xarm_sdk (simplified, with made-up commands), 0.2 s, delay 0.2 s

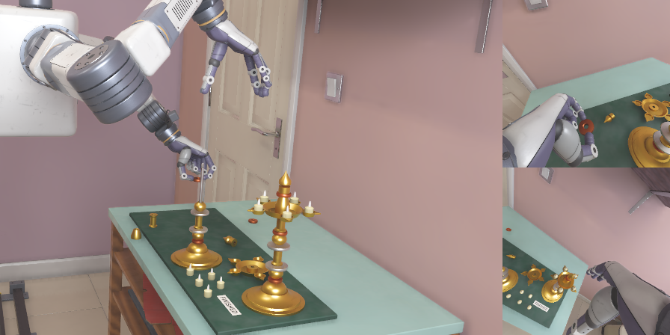R 392 -343 1294, 0 0 -100, 100 0 0, 96, tips 15 -12 123, 21 106 124, 4 106 125, -13 107 122, -28 104 102. L 489 87 974, 3 -43 -90, -100 -7 0, 15, tips 18 -26 107, 17 -66 108, 6 -45 63, -10 -43 56, -22 -41 51. Base. Camera -83 -1474 1440, 41 88 -24, 91 -40 8
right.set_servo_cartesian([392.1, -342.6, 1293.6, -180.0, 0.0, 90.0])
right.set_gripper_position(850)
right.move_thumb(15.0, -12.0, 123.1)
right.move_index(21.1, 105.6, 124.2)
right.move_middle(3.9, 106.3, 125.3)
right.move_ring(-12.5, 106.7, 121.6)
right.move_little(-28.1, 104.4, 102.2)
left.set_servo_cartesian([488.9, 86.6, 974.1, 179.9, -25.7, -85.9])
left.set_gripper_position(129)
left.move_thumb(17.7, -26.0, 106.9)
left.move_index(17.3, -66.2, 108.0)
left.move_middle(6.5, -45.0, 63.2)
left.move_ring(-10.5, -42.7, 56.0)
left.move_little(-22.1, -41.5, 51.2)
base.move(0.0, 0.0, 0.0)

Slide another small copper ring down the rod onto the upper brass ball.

right.set_servo_cartesian([392.2, -342.7, 1293.7, -180.0, 0.0, 90.0])
left.set_servo_cartesian([465.4, 7.1, 1036.6, 180.0, -26.0, -94.4])
left.set_gripper_position(0)
left.move_thumb(16.6, -29.5, 104.9)
left.move_index(18.3, -60.7, 106.0)
left.move_middle(6.5, -44.9, 63.2)
left.move_ring(-10.7, -43.0, 55.7)
left.move_little(-21.6, -41.4, 51.7)
